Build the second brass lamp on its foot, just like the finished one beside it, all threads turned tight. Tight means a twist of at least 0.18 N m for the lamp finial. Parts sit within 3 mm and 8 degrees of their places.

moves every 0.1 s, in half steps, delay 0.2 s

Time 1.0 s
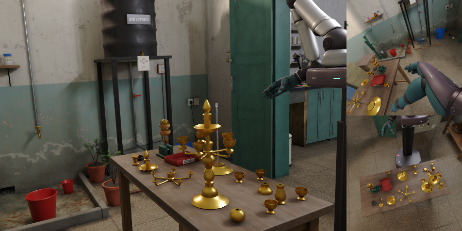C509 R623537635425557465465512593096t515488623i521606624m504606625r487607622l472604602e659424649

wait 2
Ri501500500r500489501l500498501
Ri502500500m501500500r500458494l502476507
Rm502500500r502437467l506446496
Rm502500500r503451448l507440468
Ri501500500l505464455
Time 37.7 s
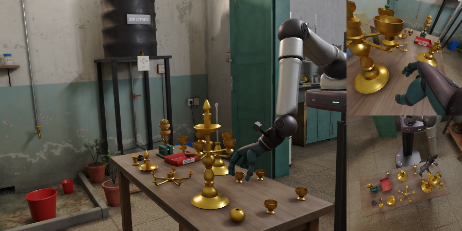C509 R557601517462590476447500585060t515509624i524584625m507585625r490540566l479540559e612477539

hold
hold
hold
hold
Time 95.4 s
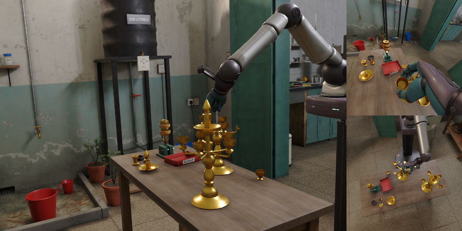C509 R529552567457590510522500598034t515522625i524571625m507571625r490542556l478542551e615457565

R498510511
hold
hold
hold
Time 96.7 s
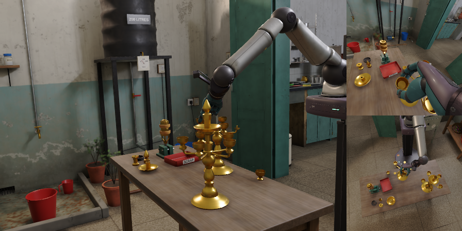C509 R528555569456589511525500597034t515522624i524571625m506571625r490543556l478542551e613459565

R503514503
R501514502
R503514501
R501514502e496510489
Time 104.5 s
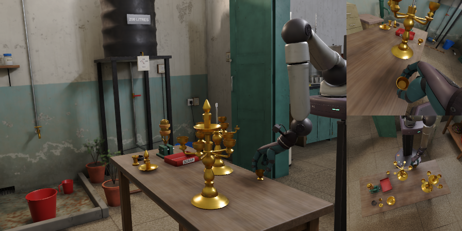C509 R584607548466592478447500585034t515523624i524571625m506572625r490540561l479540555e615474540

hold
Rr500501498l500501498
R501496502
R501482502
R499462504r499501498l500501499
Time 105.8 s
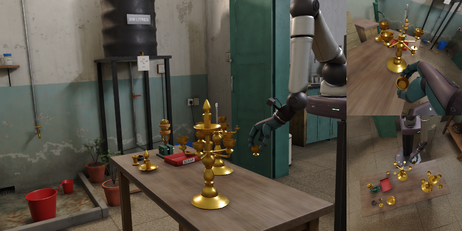C509 R580578555464591482455500589034t515523624i524571626m506572625r490543556l478542551e630447555

R462378573500508500500
R458392579500508500500
R454420580500512500500
R454448575500514500500
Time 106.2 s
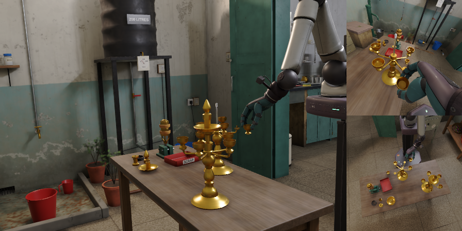C509 R574557568463592484460500592034t515523624i524571626m506572625r490543556l478542551e643435569

R466480559500512500500
R476502540500510500500
R489510523t502511498
hold
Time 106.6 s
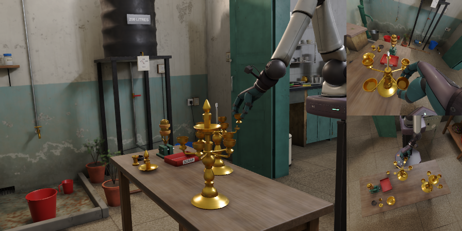C509 R568553577463592486466500594034t515523624i524571626m506572625r490543556l478542551e645433574

hold
R501500504501500502500
hold
hold
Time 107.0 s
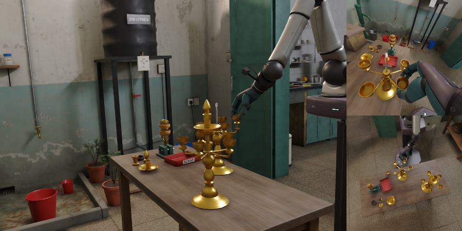C509 R568554577462592487467500594034t516522624i524571626m506572625r490543556l478542551e644434573

hold
hold
R503502501498500501500
R500506500496500499500
R501512502
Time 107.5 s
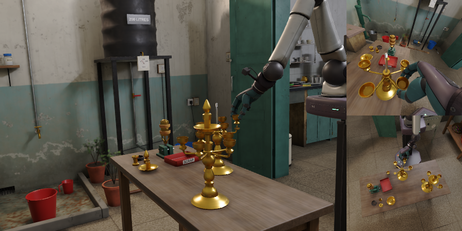C509 R568554577462591487467500594034t516522624i524571626m506572625r490543556l478542551e644434573

R501514502
R503514501
R503514501
R503514501
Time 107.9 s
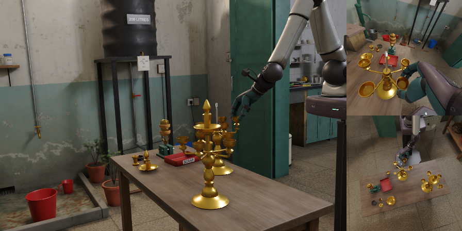C509 R568556577462591485467501594034t516522624i524571626m506572625r490543556l478542551e642435573

R503514501
hold
hold
hold
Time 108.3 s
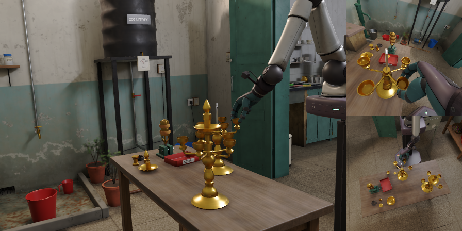C509 R568559577462591485467502594034t516522624i524571626m506572625r490543556l478542551e640436572

R501500502
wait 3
Rt500508498i499495499m500496499
Rt500503500i500498500m500499500
Rt500499500i500501500m500501500
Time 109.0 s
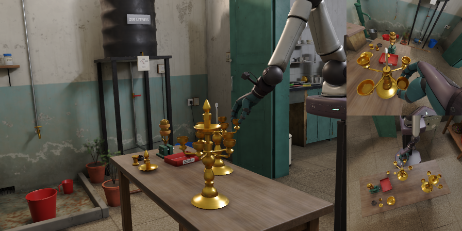C509 R568559577462591485467502594034t515522624i524571626m506572625r490543556l478542551e640436572

Rt500497500i500503500m500503500
Rt500495500i500505500m500505500
Rt500494500i500507500m500506500r500498504l501498503
Rt500496500i500505500m500504500r500499504l500499503
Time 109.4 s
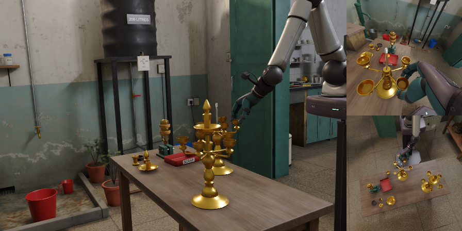C509 R568559577462591485467502594041t515519624i524575626m506575625r490543556l478542551e640436572

Ri500502500r500498507l500499504
hold
Rr500500503l501498504
Rr500500502
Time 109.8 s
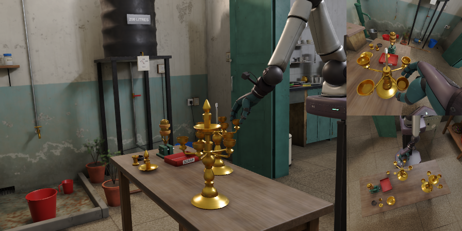C509 R568559577462591485467502594049t515515624i524579626m506579625r490540563l478541555e640436572

Rr500500502l501499503
Rr500500502
hold
Rr500500501
R503498503
R508486504
R512472504500498500500
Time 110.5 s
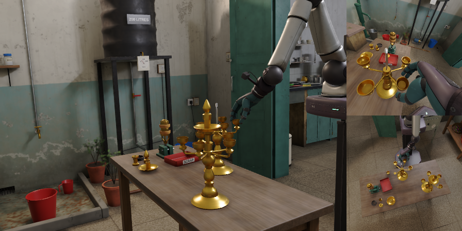C509 R568559577462591485467502594049t515515624i524579626m506579625r490541566l479539559e640436572

R522450496500494500500
R530434487500490500500t500499500m500501500
R533428467500488500500
R534432452500488500500
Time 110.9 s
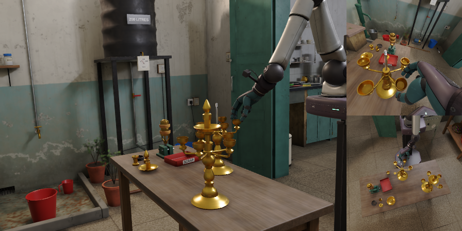C509 R570553577462591484465501594049t515515624i524579626m506579625r490541566l479539559e647432574

R527446450500490500500
R521462459
R513478476500496500500
hold
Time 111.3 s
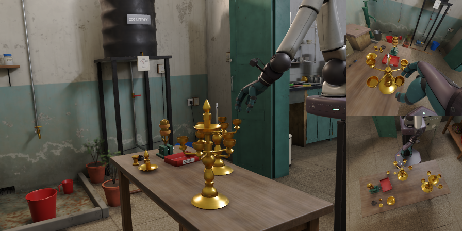C509 R574544570463591483460501591050t515514624i524579626m506580625r490541566l479539559e657429577

hold
hold
hold
B500499500
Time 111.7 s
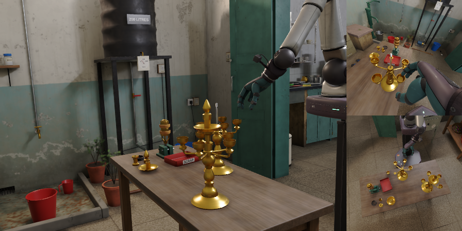C509 R575543568463591482459501591050t515514624i524579626m506580625r490541566l479539559e658428578

B502494500
R501498502 B504488500
B506481500
B507475500
B509468500
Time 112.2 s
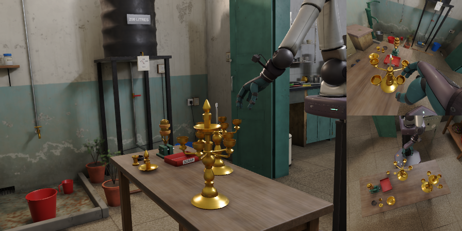C509 R572543572463591482459501591050t515514624i524579626m506580625r490541566l479539559e655428581

B511462500
B513457500
B515452500
B516447500
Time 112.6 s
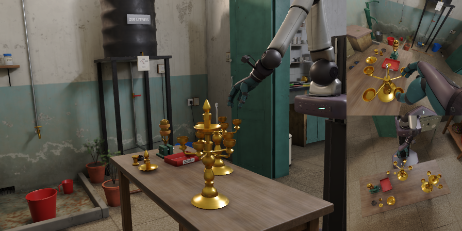C509 R562543586463591482459501591050t515514624i524579626m506580625r490541566l479539559e646428594

B517442500
B518438500
B519435500
B520432500
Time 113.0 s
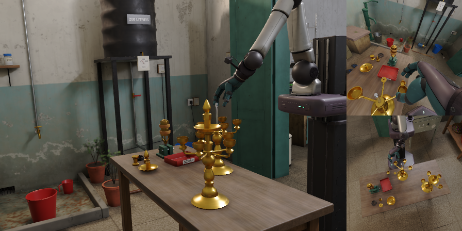C509 R549543603463591482459501591050t515514624i524579626m506580625r490541566l479539559e632428613

B521430500
B522427500
B522426500
B522426501
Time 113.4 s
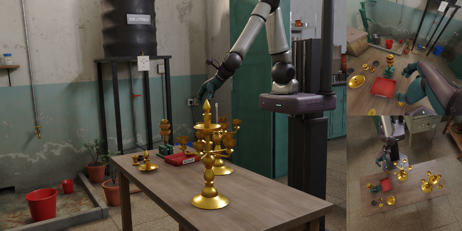C509 R528543630463591482459501591050t515514624i524579626m506580625r490541566l479539559e614428637

B522426501
B522426500
B521427500
B521429500
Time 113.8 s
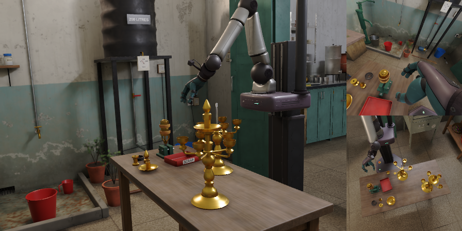C509 R512543652463591482459501591050t515514624i524579626m506580625r490541566l479539559e594428662

B520432500
B520434500
B518438500
B517441500
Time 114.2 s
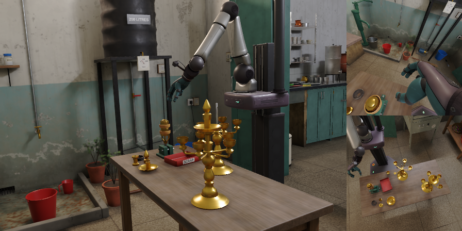C509 R492543679463591482459501591050t515514624i524579626m506580625r490541566l479539559e577428686

B516446500
B515451500
B513456500
B511461500
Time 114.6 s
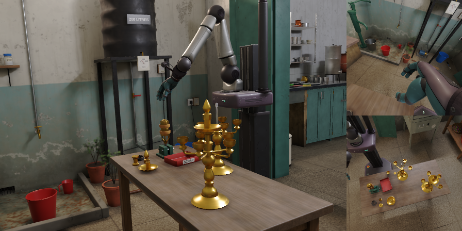C509 R478543697464591482459501591050t515514624i524579626m506580625r490541566l479539559e562428705

B510467500
B508474500
B506480500
B504486500
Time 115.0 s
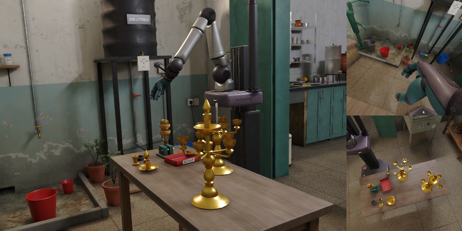C509 R470543708464591482459501591050t515514624i524579626m506580625r490541566l479539559e553428717

B502493500
hold
hold
R512490498
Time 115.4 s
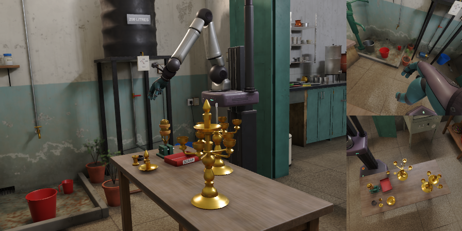C509 R468543710464591482459501591050t515514624i524579626m506580625r490541566l479539559e551428720

R521484495500498500500t500499500i500501500m500501500
R546488475500492500500
R568500453500488500500t500499500i500502500m500501500
R587522429500484500500t500499500
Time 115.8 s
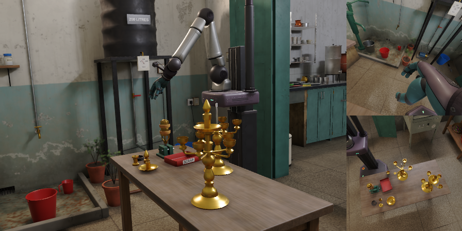C509 R472541708464591482457501590052t515514624i524580626m506580625r490541566l479539559e554428721

R593538414500480500500t500498500i499502500m500501500
R595552407500478500500
R594560405500476500500t500498500i500502500m500502500
R592564406500476500500
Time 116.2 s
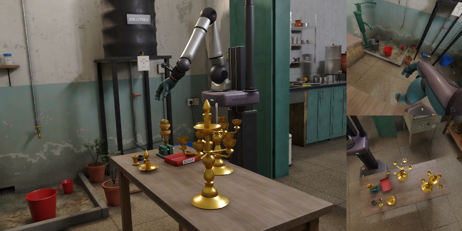C509 R486547695465591478448501585055t515512624i523582626m506581625r490541566l479539559e556428719

R589566405500474500500t500498500i500502500m500502500
R590568407499470498500
R588568407499466498500t500498500i500502500m500502500
R590568407499462498500
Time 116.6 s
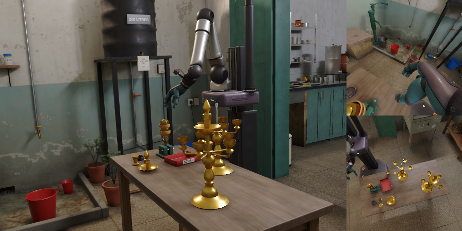C509 R499557680469591474437500577059t515510624i524584626m506583625r490541566l479539559e549431709

R591568409500460500500t500498500m500502500
R593566408500460500500i500501500
R595566407498460501500
R595564407498464501500
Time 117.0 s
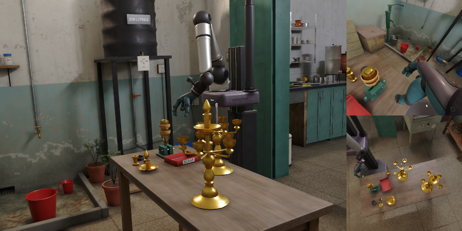C509 R512566667474592469424500565062t515508624i524585626m506585625r490541566l479539559e544437694

R595562409498468501500
R595562409500470500500
R595564409500474500500i500501500m500501500
R593566408500474500500
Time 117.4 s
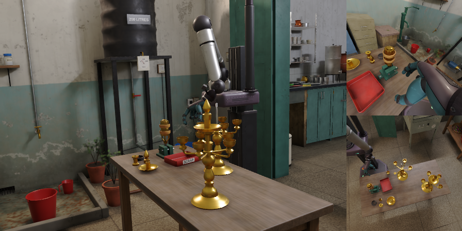C509 R526576652480591465413500550063t515508624i524585626m506586625r490541566l479539559e544447678

R589568409499478498500
R580568415499480498500
R567566425498484501500
R546556444498488501500
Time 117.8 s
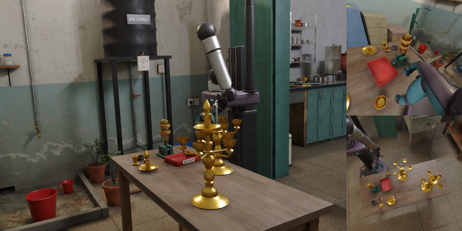C509 R541588636485592463407500538063t515508624i524586626m506586625r490541566l479539559e548459664

R527544461
R512528479
hold
hold
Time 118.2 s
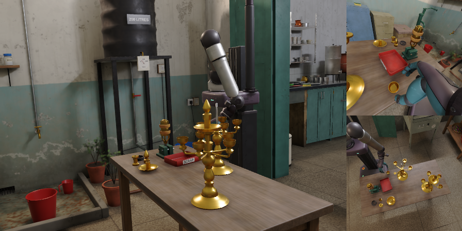C509 R546594629486591462406500534063t515508624i524586626m506586625r490541566l479539559e551467657

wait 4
R501498504
R499498504
hold
hold
hold
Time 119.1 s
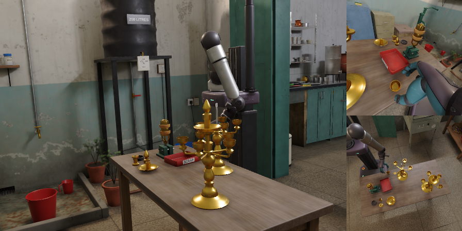C509 R546595629486591462406500534063t515508624i524586626m506586625r490541566l479539559e551468656

R499510498i500501500
R496522495t500505500i500499500m500498500r500500499
R494536489t500503500i500496500m500496500r500499500
R493542486t500505500m500495500
R494544483500498500500i500496500m500495500
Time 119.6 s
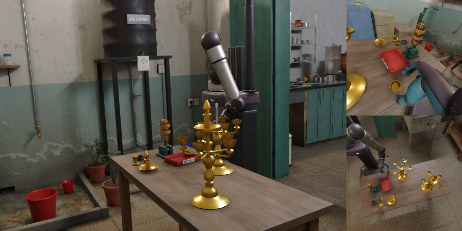C509 R545598628486591462406500534059t515511624i524585626m506584625r490540566l479539559e551471655

R495540485t500504500i500495500m500495500
R495536487t500503500r500501500
R497530491t500503500i500499500
Rt500499500i500499500
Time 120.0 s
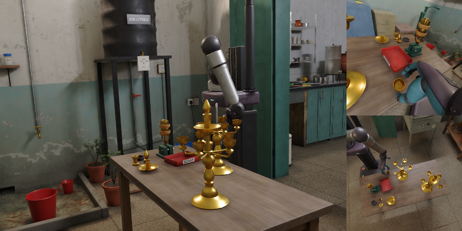C509 R544604626487591462406500533049t515515624i524579626m506578625r490540566l479539559e551477651

R497510499t500504500i500497500m500498500r500500499
Rt499500500i500499500m500500501r500499500
Rt500505500i500494500m500495500r500499500
Rt500504500i500494500m500495500r500500501
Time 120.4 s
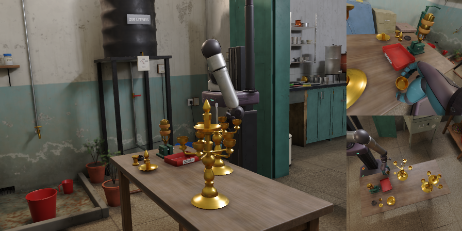C509 R544607625487591462406500533045t515517625i524577626m506577625r490540566l479539559e550479650

Rt500505500i500494500m500494500r500501500
Rt500504500i500496500m500495500
Rt500501500i500498500m500499500
Rt500505499i500497499m500498499r500500499
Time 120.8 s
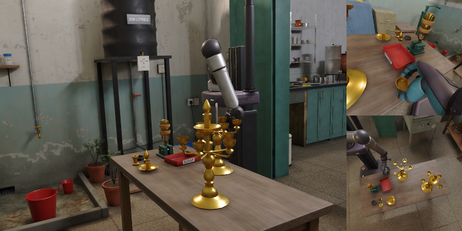C509 R544607625487591462406500533036t515520625i524572626m506572626r490540566l479539559e550479650

Rt501510498i499495499m500497499r500500497l500500498
Rt501512497i499494498m500495498
Rt501511498r500500497l501500497
Rt501512498i499492499m500494498r500500497
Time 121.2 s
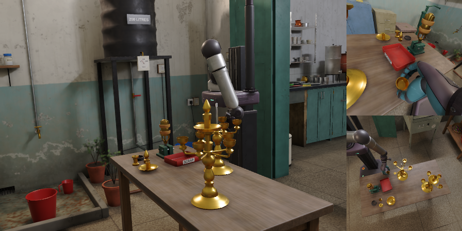C509 R544607625487591462406500533034t515522624i524571625m506571625r490540563l479539557e550479650

Rr500500497l501501498
Rr500500497l500500498
hold
Rr500501497l500500498
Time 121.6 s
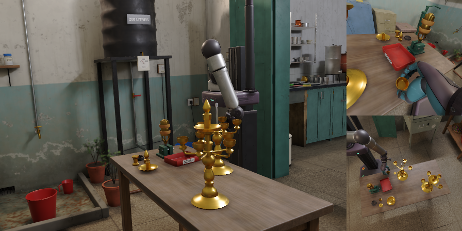C509 R544607625487591462406500533034t515522624i524570626m506570625r490540560l479539554e550479650

hold
R501496502
R500484500r499501498l500501499
R499466498
R492434490500502500500
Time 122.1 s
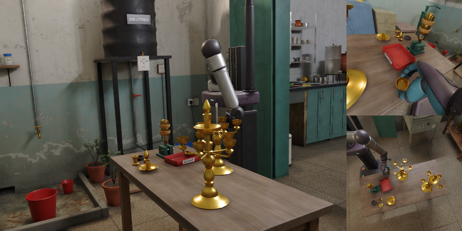C509 R544607625487591462406500533034t515522624i524570626m506570625r491541558l479540553e550479651

R487404481r500501499l500501499
R480382473
R475370466500498500500
R475366464500494500500
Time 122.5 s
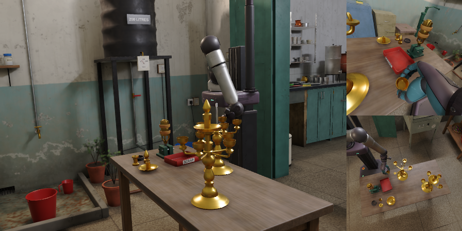C509 R542597623486591462406500533034t515522624i524570626m506570625r490542556l478541551e549469656

R475362464500488500500
R477362466500484500500
R477362466500480500500
R477368459500476500500
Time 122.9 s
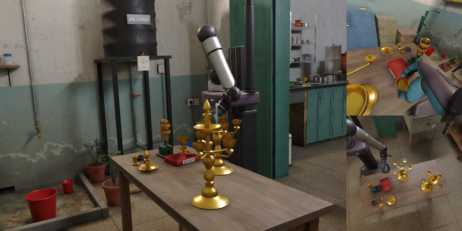C509 R538577617488592462405500530034t515522624i524570626m506570625r490543556l478541551e547453669

R477380453500476500500
R476408445498478501500
R475438441498482501500
R480474448
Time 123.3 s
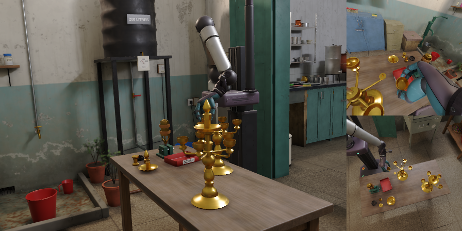C509 R535556609493592461402500518034t515522624i524570626m506570625r490543556l478541551e546443682

R484496461
R492508477
R497506491
hold
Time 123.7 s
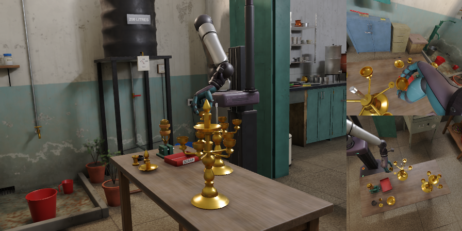C509 R532553602495592460401500513034t515522624i524570626m506570625r490543556l478541551e545444681

hold
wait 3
R498500488
R495502474498500501500
R492506465497500499500
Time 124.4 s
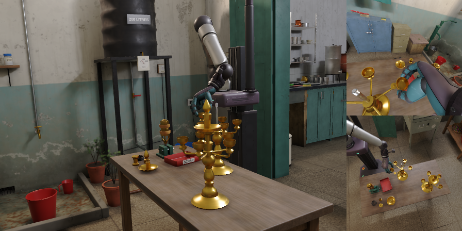C509 R532554601495591460401500513034t515522624i524570626m506570625r490543556l478541551e544445680

R492508467
R494506477497500499500
hold
hold
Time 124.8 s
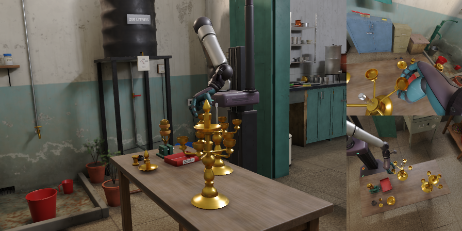C509 R530555596496591459401501513034t515522624i524570626m506570625r490543556l478541551e543448677

R503498501
hold
hold
hold
Rt502512497m500496499
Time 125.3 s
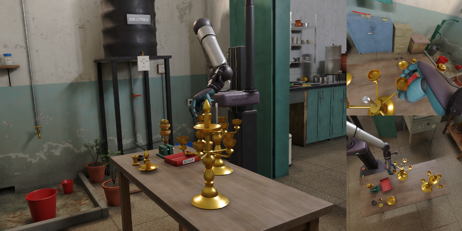C509 R530555595496591458401501513034t515522624i524570626m506570625r490543556l478541551e543448677

R501500502e508500497
R501502502498500501500
R501506502
R501508504
R501510504
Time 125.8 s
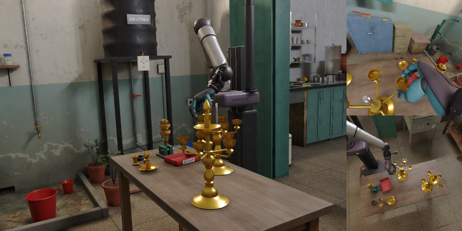C509 R530556595496591458401501513034t515522624i524570626m506570625r490543556l478541551e544448676

R501512504
R501512504
R501512504
R501508502
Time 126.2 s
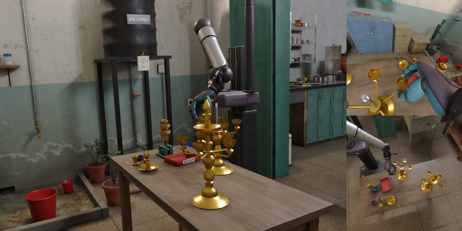C509 R530558595495591458401501513034t515522624i524570626m506570625r490543556l478541551e544449675

R501504502
hold
hold
hold
